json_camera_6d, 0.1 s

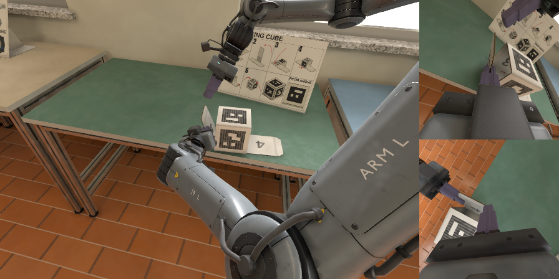R -4 -156 757, -47 80 37, -49 -59 65, 0. L -11 -28 729, 22 -36 90, 93 -20 -31, 2. Base. Camera 535, 4 -76 -65
{"right": {"position": [-0.004, -0.156, 0.757], "rotation": [-0.735, -0.120, -0.668, -0.490, -0.586, 0.645], "gripper": 0.000}, "left": {"position": [-0.011, -0.028, 0.729], "rotation": [-0.294, -0.910, -0.293, 0.930, -0.201, -0.309], "gripper": 0.002}, "base": [0.000, 0.000, 0.000]}

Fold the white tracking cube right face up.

{"right": {"position": [-0.004, -0.156, 0.757], "rotation": [-0.735, -0.120, -0.668, -0.491, -0.585, 0.646], "gripper": 0.000}, "left": {"position": [-0.007, -0.040, 0.742], "rotation": [-0.149, -0.951, -0.272, 0.914, -0.028, -0.405], "gripper": 0.000}, "base": [0.000, 0.000, 0.000]}
